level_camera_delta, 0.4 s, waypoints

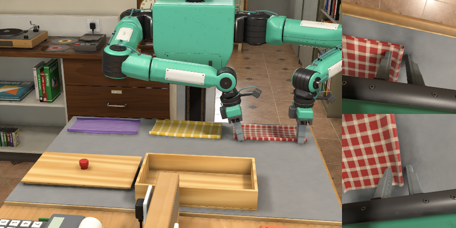R 237 682 1514, 27 96 -2, -9 0 -100, 26. L 438 684 1492, 0 100 1, -10 1 -100, 26. Base. Camera 711, 0 37 93, 100 0 0

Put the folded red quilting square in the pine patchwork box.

R501505515499500500481 L502505515499500500480 B500500500
